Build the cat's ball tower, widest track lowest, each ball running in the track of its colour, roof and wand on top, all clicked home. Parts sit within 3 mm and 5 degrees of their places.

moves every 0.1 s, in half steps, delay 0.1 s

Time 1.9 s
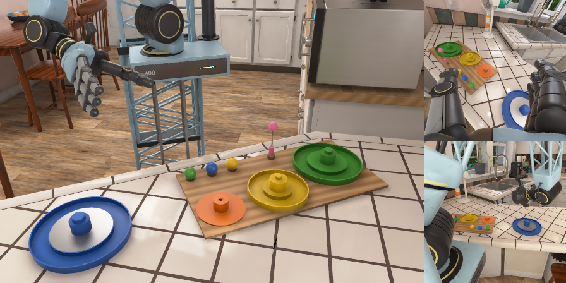C531 R443587454577537447448488416152t500408676i530590678m500590678r470590678e414461544

hold
Ri500503499r500503499
Ri500513494r500513494
Ri500520490r500520490
Ri500528483r500528483
Ri500521485r500521485
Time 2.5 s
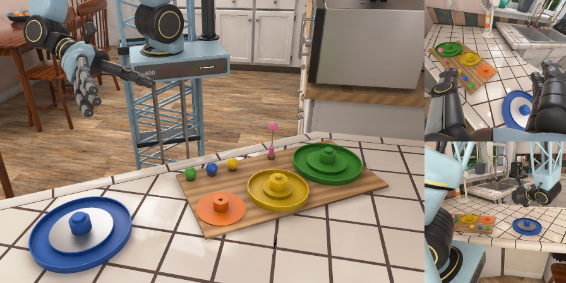C531 R443587454577537447448488416152t500407676i530611668m500590678r470611668e414461544

Ri500511491r500511491
Ri500505496r500505496
hold
Ri500507494r500507494
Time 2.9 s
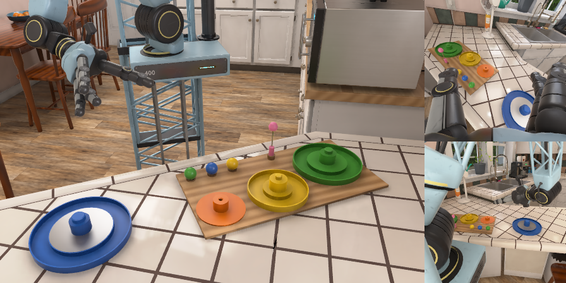C531 R443587454577537447448488416152t500407676i530620661m500590678r470620661e414461544

R508506502501500503500t500504500m500497500
R522518505503500506500t500507500m500493500
R543532510508500511500t500510500m500490500
R559546514513500518500t500510500m500490500
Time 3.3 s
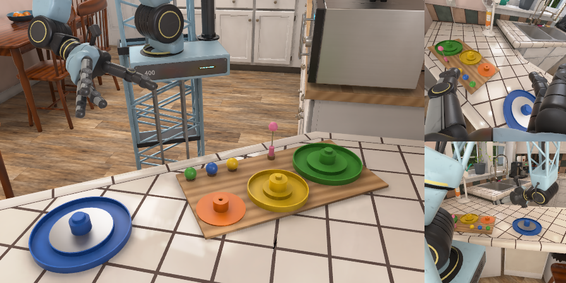C531 R448591455575541449448488415145t500414676i530625657m500583679r470625657e416460544

R570554518517498523500t500510499m500490499
R572556519519498528500t500508499m500490499
R568554517519500531500t500507500m500490500
R567552519519500531500t500506500m500490500
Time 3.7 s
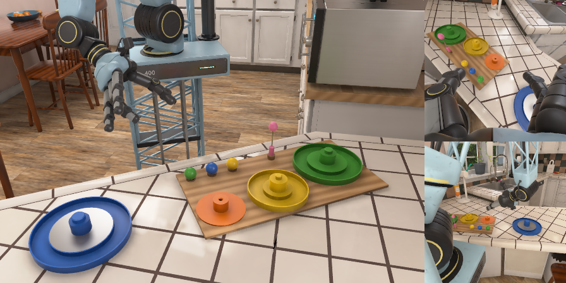C531 R461602458568558455451490413124t500424676i530625657m500571678r470625657e422459542

R565552515520500529500t500507500m500489500
R563552514520498529500t500507500m500488500
R563554514519498531500t500508499m500488500
R565556515519498531500t500508499m500489500
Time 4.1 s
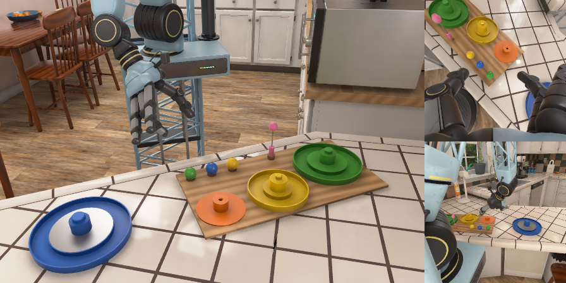C531 R476615462552579467454493412100t500433676i530625657m500556678r470625657e434458538

R559552514517500528500t500509500m500489500e528510461
R545542509514500521500t500509500m500489500e525512463
R535534508511500517500t500509500m500488500e530512466
R535534508510498515500t500510500m500488500e538512464
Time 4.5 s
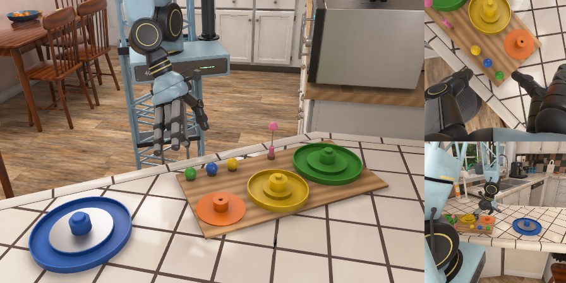C531 R486625464538590477455496411077t500442676i530625657m500542678r470625657e440460530

R535538508508498514500t500509500m500495500e542514461
R532544508508500514500t500510500m500495500e546518457
R528544506509500512500t500511500e553520458
R522544505507500508500t500512500e541522459
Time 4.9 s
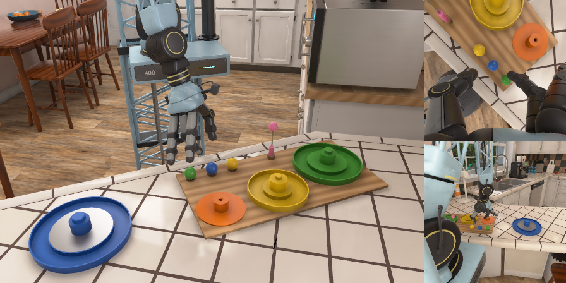C531 R493634466530594484456498410058t500453676i530625657m500535678r470625657e449464521

R513542505t500503500e511524458
R505530503501500503500t500508498i500498502m500484496r500498502e491520466
R502516501t500502500i500500499m500499500r500500499e490512481
Rt500505500e495504493
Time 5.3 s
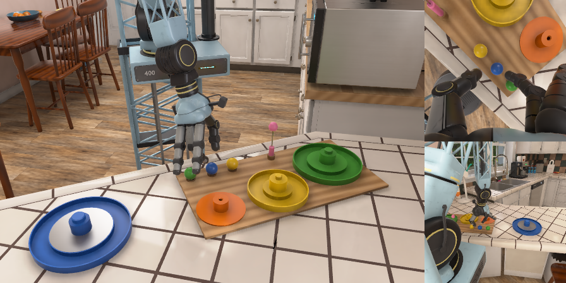C531 R495641466527595485456498410042t500461675i530623658m500526676r470623658e450468514

Ri500502498r500502498
Ri500503497r500503497
Ri500503497r500503497
Ri500505496m500501500r500505496
R499502497i500503497r500503497
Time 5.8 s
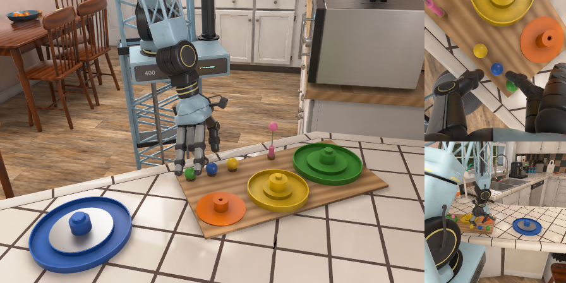C531 R495641466527595485456498410046t500464676i530621661m500533678r470621661e450468514

R500504491i500504496r500504496
R501510489t500501500i500504496r500504496
R502518492t500500501i500504496r500504496
R502524496t500499500
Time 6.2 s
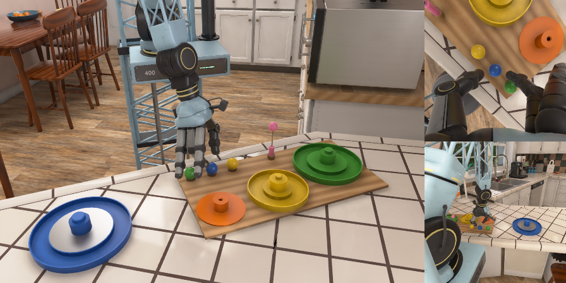C531 R495643465527595485456498410046t500464676i530621661m500533678r470621661e450469512

R501530498t500503499i500503497m500495499r500503497
R500528500t500502500i500504496m500498500r500504496
R498522499t500501500m500500501
R500512500498500499500t500503500i500504496m500496500r500504496
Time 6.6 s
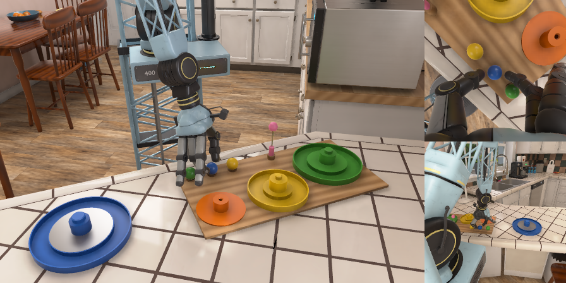C531 R495649464527595485456498410043t500466676i530620661m500531678r470620661e445475504

R500508500t500501500i500505495m500499500r500505495
Rt500504500m500495500
Rt500504500m500495500
Rt500504500
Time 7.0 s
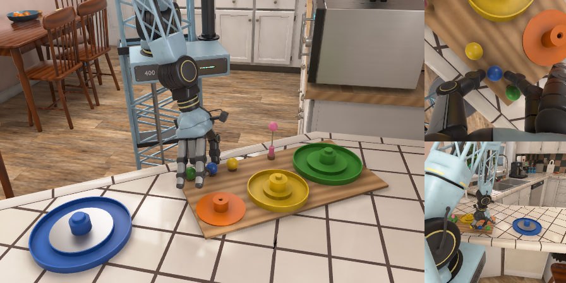C531 R495650464527595485456498410037t500468676i530619662m500528678r470619662e442477502

Rt500504500m500496500
Rt500500501m500499500
Rt500503499i500504496m500493498r500504496
Rt500507498i500501500m500487496r500501500
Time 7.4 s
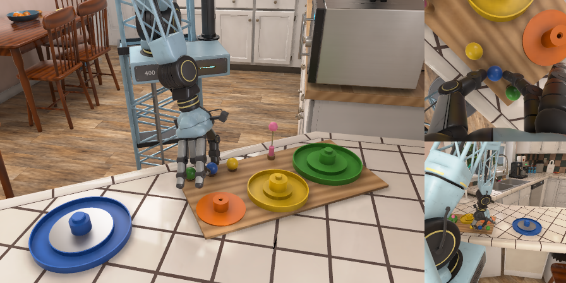C531 R495650464527595484456498410032t500470676i530619662m500525678r470619662e442477502

Rt500509497i500496503m500485495r500496503
Rt500509497i500493505r500493505
R499488502500502500500t500510497i500492506m500485495r500492506
R497470501500506500500i500492505r500492505
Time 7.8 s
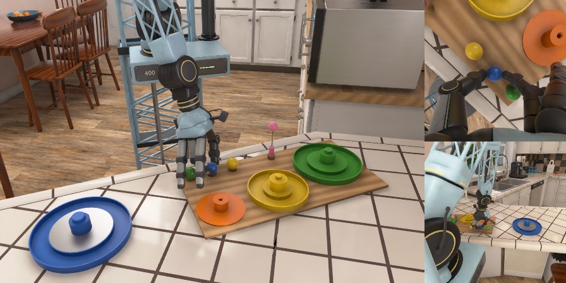C531 R495650464527595484456498410030t500471675i530614666m500524678r470614666e442477502

R487450495500514500500i500492505r500492505
R468438487500522500500i500492505r500492505
R450442479500530500500i500492505r500492505e539452574
R437458474500534500500e525466555
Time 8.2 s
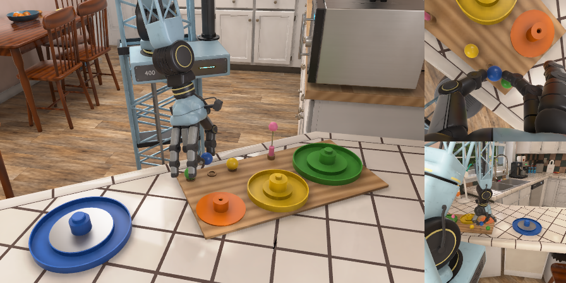C531 R489638462525595480442498418030t500471675i530603673m500524678r470603673e449466518

R432474470500536500500e509482534
R430486469500536500500e499490518
R433492472499536502500e497494510
R437494474499536502500e497496505
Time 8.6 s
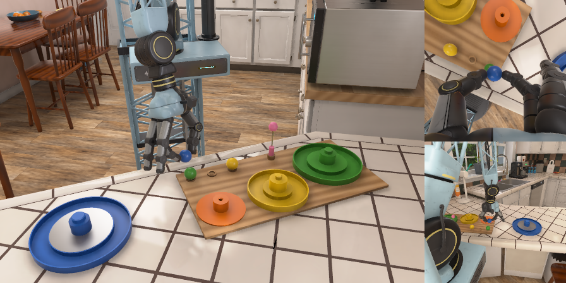C531 R474634456519595474422498437030t500471675i530600675m500524678r470600675e449463522

R438496473498534499500e499498502
R438498473498534499500e503500499
R439498473499536502500e505502498
R441498474499536502500e507502495
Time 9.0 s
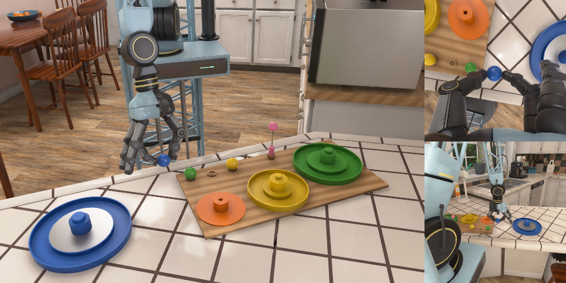C531 R460633450512594469409498459030t500471675i530600675m500524678r470600675e449463523

R439500473499536502500
R438502473499536502500
R436502472499536502500
R433502472500536500500
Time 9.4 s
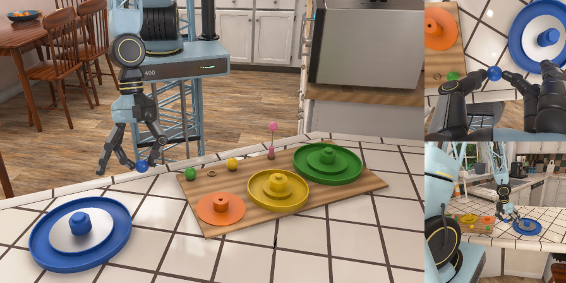C531 R448633445504594467402498482030t500471675i530600675m500524678r470600675e452464521

R430506469498536499500
R427510467499534502500
R423516467499532502500
R430524469499530502500
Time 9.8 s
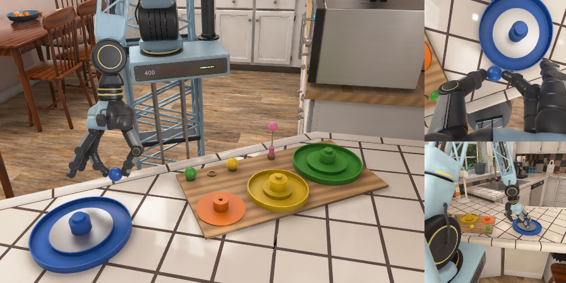C531 R431635437495594467401499510030t500471675i530600675m500524678r470600675e456469513

R443532475499522502500
R469534485499510502500
R489528496
R496514498
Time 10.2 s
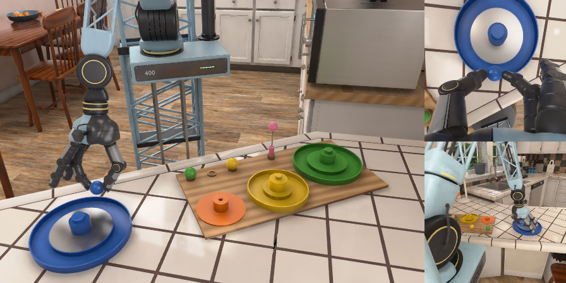C531 R422642434491594468402498521030t500471675i530600675m500524678r470600675e449474506

hold
hold
R500500500
hold
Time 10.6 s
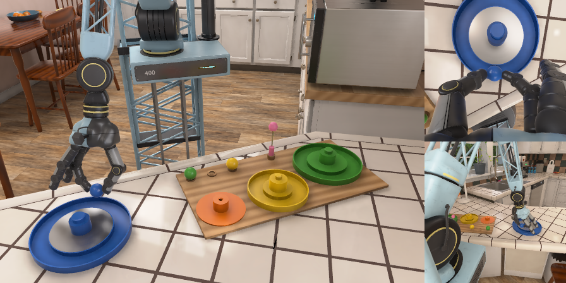C531 R422643434491594467402498521030t500471675i530600675m500524678r470600675e447474506

R500500500
R502506501
R500516504
R495524504
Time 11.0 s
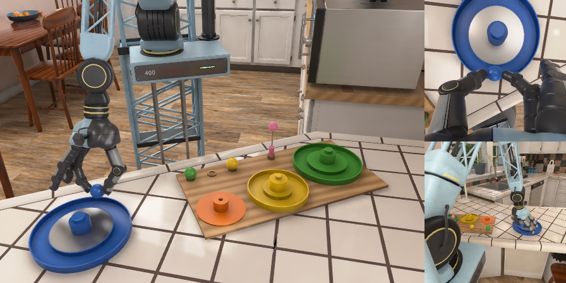C531 R422644434491594467402498521030t500471675i530600675m500524678r470600675e446474505

R495526504
R499528502t500508498m500489497e430520491
R500526500t500503499m500496499e448520490
R501520498t500499500m500501500e463516493
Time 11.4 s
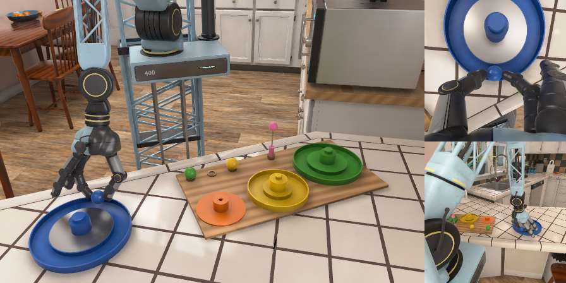C531 R422650435491594468402498521030t500471675i530600675m500524678r470600675e432477504

R502512501e475510495
R500504500t500499500e485504499
Rt500499500m500500499e491502500
R500500500t500497500m500503500
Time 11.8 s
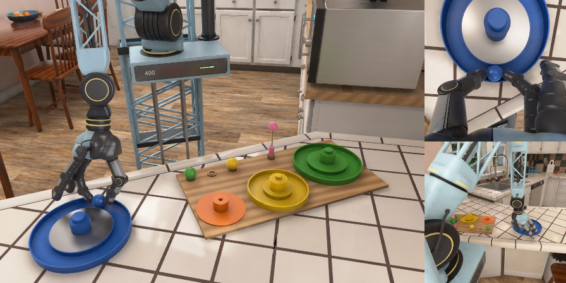C531 R422652435491594467402498521033t500469676i530600675m500526678r470600675e427480502

Rt500494500i500508495m500507500r500508495
Ri500514491r500514491
R500498500t500497500i500518487r500518487
R500484500t500501500i500514490r500514490
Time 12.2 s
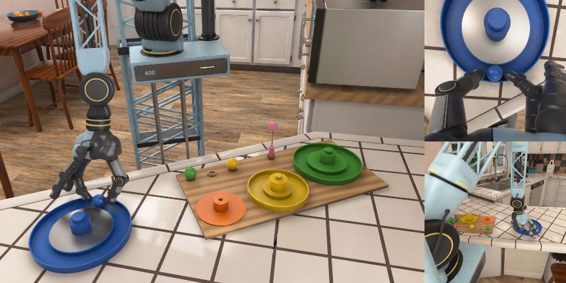C531 R422652435491594467402498521044t500465676i530609669m500532678r470609669e426480502

R502470501t500499500i500511491m500502500r500511491
R514464503t500495500i500507494m500506500r500507494
R524468506500496500500t500493500m500508500
R527468508500494500500t500494500i500503498m500506500r500503498
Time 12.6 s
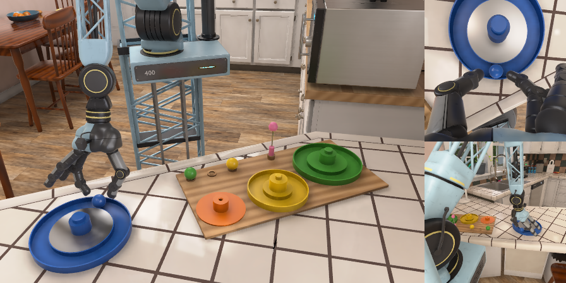C531 R424645435492594467402498520053t500461676i530623658m500537678r470623658e438474506

R547470514500492500500
R579472518500488500500
R597476523501484503500
R602482526501482503500
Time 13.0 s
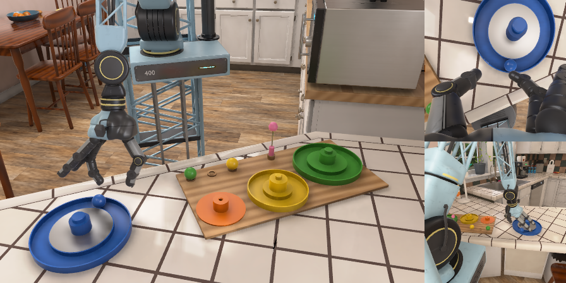C531 R439639439494594466401498511059t500458676i530625657m500540678r470625657e452469512

R605486526500482500500
R600490525500482500500
R601488524500480500500
R605488526502478501500
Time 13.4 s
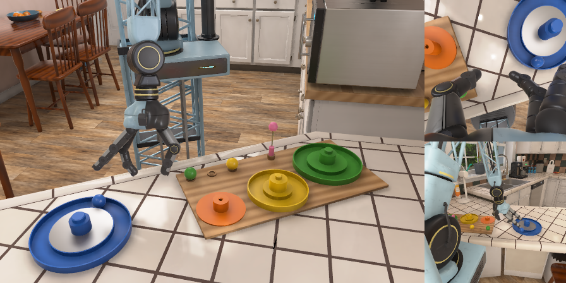C531 R461636444498594465400497497059t500458676i530625657m500540678r470625657e463466518

R603488525501478498500
R612488525501476498500e566492534
R608488527500478500500e564494533
R603490525502478501500e556496531
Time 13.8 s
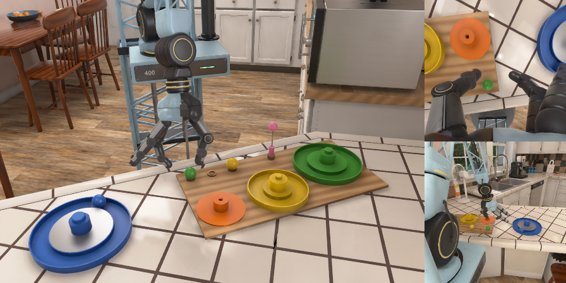C531 R481634448503594466401497483059t500458676i530625657m500540678r470625657e473465523

R598490524500478500500e552498531
R607490525500474500500e559500534
R611490527500474500500e559502534
R603492525500476500500e553504532
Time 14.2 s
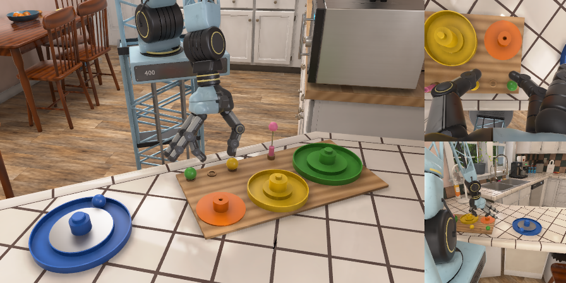C531 R506631454509594467407497464059t500458676i530625657m500540678r470625657e489464532

R599492523500478500500e551506532
R603492525500478500500
R606494524500478500500
R603494525500478500500
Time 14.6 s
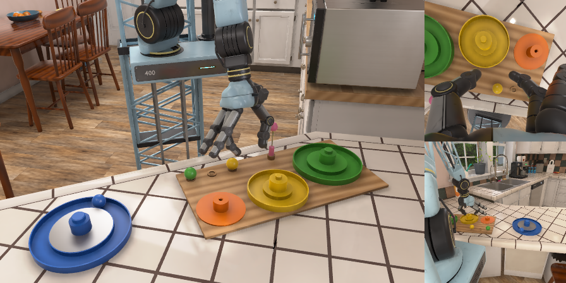C531 R525630458514594469413496451059t500458676i530625657m500540678r470625657e498466537

R603494525500478500500
R603496525500480500500
R602494522500480500500
R604496523500480500500
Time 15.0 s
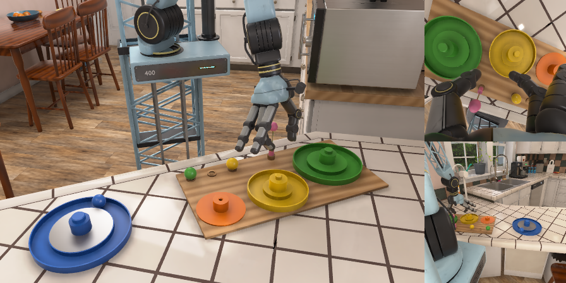C531 R551629464518594472423496436059t500458676i530625657m500540678r470625657e512469546

R603498525501482498500
R603500525501484498500
R595508522498486499500
R584518521498488499500
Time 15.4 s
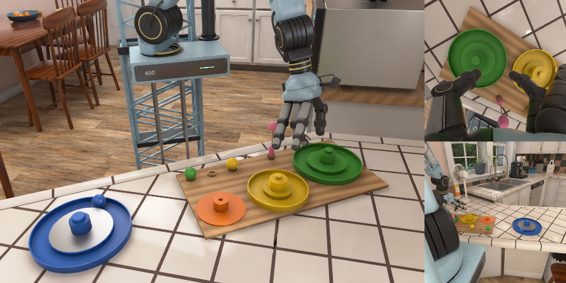C531 R572629468521594474431496428059t500458676i530625657m500540678r470625657e522474551

R560528515501492498500
R533532507
R511526501
R502514501
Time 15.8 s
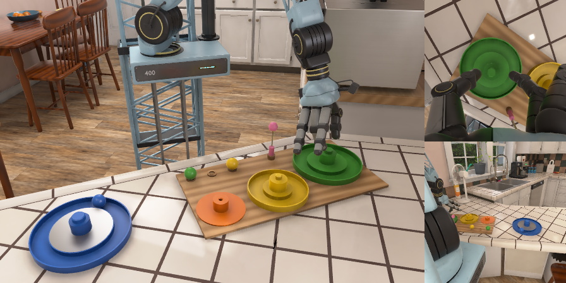C531 R581635470522594475434496425059t500458676i530625657m500540678r470625657e527478550

R498504499
hold
hold
R501502503
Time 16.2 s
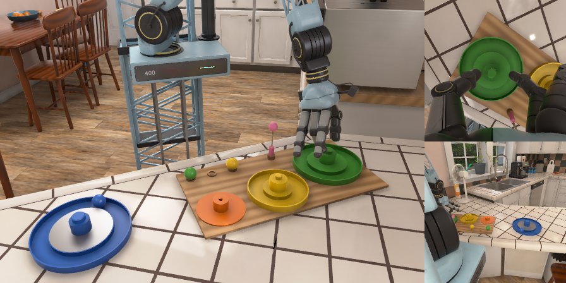C531 R581636470523594475434496425059t500458676i530625657m500540678r470625657e528479548

R502512505t500502500m500497500
R502526508t500506499i500498502m500490498r500497502
R502532505t500502500i500499500m500497500r500499500
R499532502t500507499i500498501m500490498r500499501
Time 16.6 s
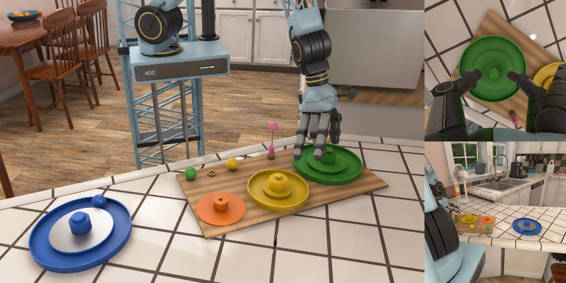C531 R582641472523594475434496425050t500461675i530623658m500534677r470622659e529481545

R499526502t500500501i500501498m500501501r500502498
R499520502t500503500i500504497m500496500r500501500
R500512500t500512498i500503498m500484496r500497503
R500506500t500502500i500505495m500498500r500502498
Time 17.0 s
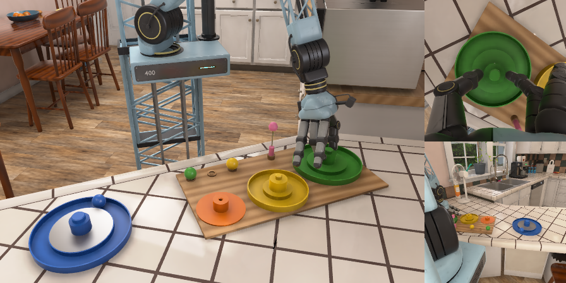C531 R582646472523594475434496425043t500464675i530622659m500531677r470623659e530483542

Rt500505499i500502498m500492498r500501499
R500502500t500515496i500499501m500476493r500498501
Rt500526492i500496503m500461484r500493506
Rt500527490i500493505m500459482r500492506
R500498500t500528490i500492506m500459482r500492506
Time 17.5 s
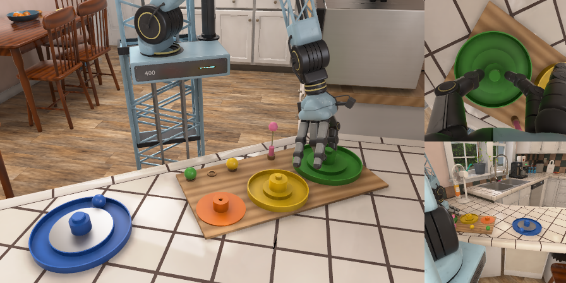C531 R582646472523594475434496425041t500465675i530619662m500530677r470621660e529483541

R498482499i500492506r500492506
R495460497500504500500i500492505r500492505
R487432491500508500500i500493505r500492505
R473416478499510502500i500494503r500492505
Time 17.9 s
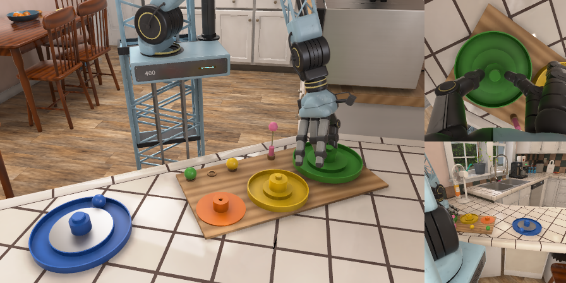C531 R581640471522594475432497426040t500466675i530608670m500530677r470609669e528480547

R453420461499512502500i500495503r500492505
R435436444500514500500i500499501r500492504
R424458431500516500500i500497502e474484490
R417476427500516500500i500499500r500496502e482494479
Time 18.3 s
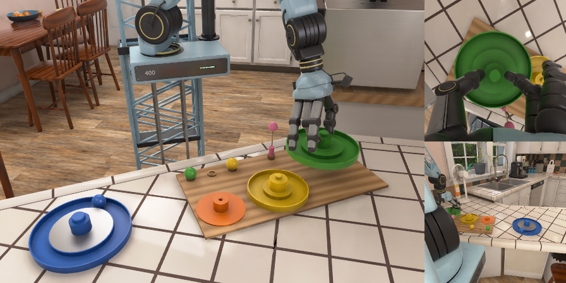C531 R572626464520594473427496432040t500466675i530604673m500530677r470601674e523474552

R418486430500518500500i500502498r500496501e482498470
R413492430499518502500i500501499r500497501
R410494432499518502500i500497501
R409494437500520500500
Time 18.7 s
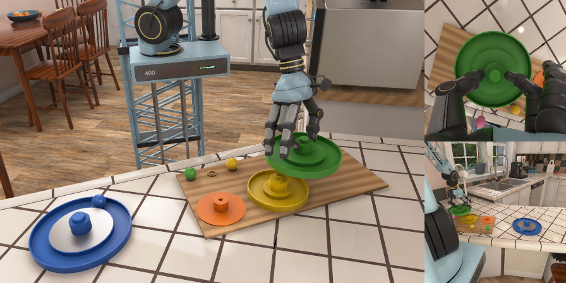C531 R552622447516594470418496443040t500466675i530604672m500530677r470595676e517473544

R407494440500520500500i500495502
R405494441499520502500i500495502
R405496445499522502500
R403498449500522500500
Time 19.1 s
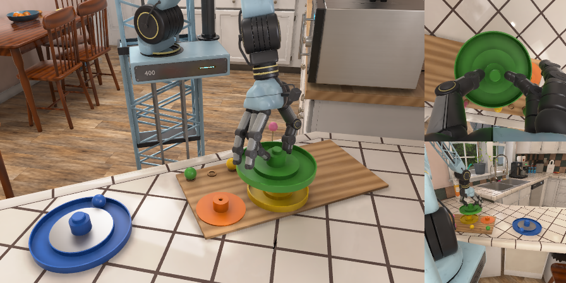C531 R531621434511594468410496456040t500466675i530597675m500530677r470595676e513473536

R399498451500522500500
R398496453500520500500
R400498459499520502500
R395498463499522502500e482506470
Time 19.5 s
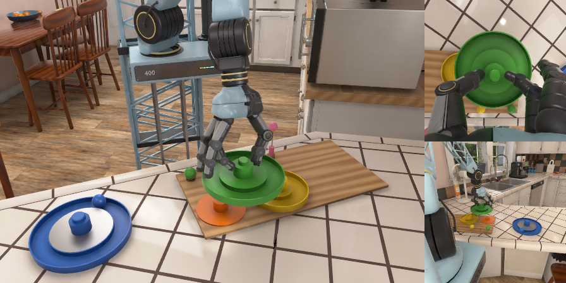C531 R510621424507594467404497471040t500466675i530596676m500530677r470595676e507474528

R393500466499522502500e481508469
R394500469500522500500e477508467
R395500472500520500500e475508466
R393500475499520502500e473506467
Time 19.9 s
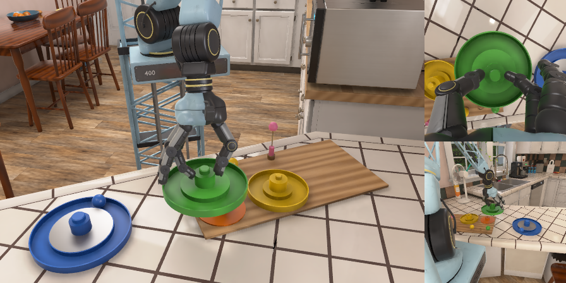C531 R487622417501594467401496487040t500466675i530596676m500530677r470595676e502476521

R391500479499520502500e471506466
R389502482498520499500e468508467
R390502485498518499500e465508467
R389504489500518500500e464508466
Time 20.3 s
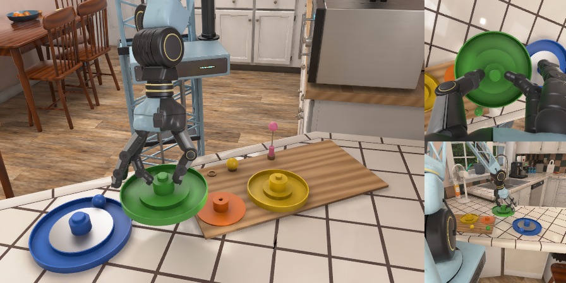C531 R463622412496594466400497501040t500466675i530596676m500530677r470595676e495477513

R388502491499518502500
R389504494499516502500
R390506497500514500500
R391508499500514500500
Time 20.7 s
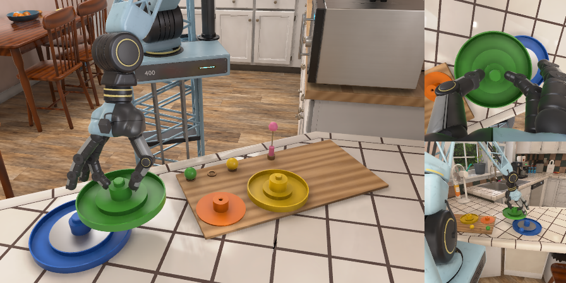C531 R442623411492594467401496512040t500466675i530596676m500530677r470595676e488478508

R400516500500512500500
R418526500499510502500
R447534501
R473532499500504500500
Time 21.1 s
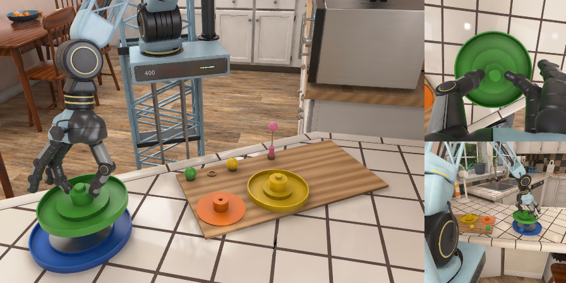C531 R419628411489594468402496521040t500466675i530596676m500530677r470595676e475482499

R491522500500502500500
R499510502
R502502501
hold
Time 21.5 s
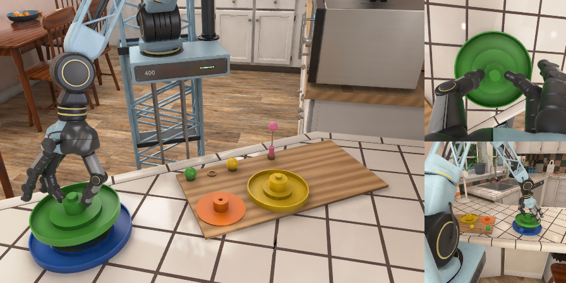C531 R417632411489594468403496522040t500466675i530596676m500530677r470595676e473483497

hold
hold
R500502500
R500506500
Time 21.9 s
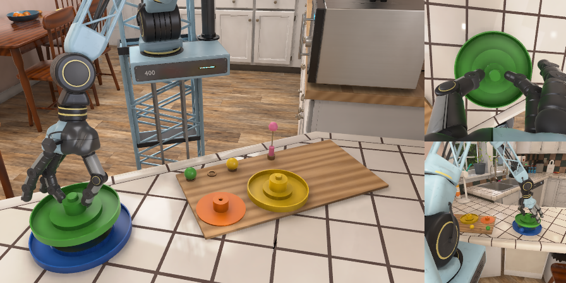C531 R417632411489594468403496522040t500466675i530596676m500530677r470595676e473483497

R500508500
R499508502
R500510500
R500512500
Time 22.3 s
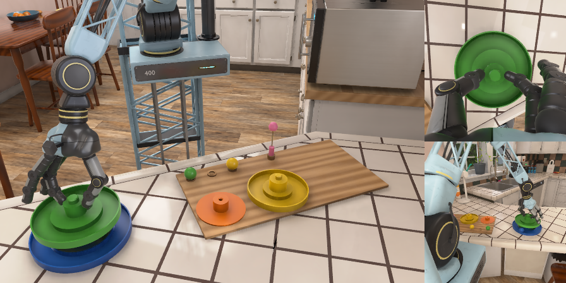C531 R417634411489594468403496522040t500466675i530596676m500529677r470595676e472484496

R500512500
R500510500e502508492
R499510502
R500516500
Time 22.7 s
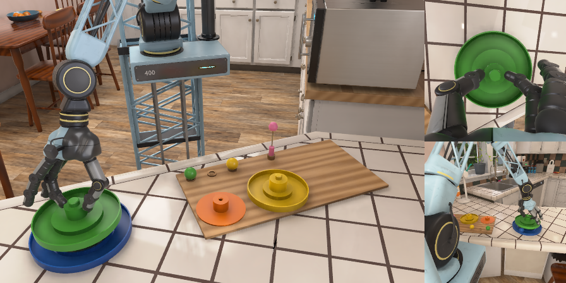C531 R417636411489594468403496522040t500466675i530596676m500530677r470595676e472485495

R499520502
R499524502
R499528502
R498498499
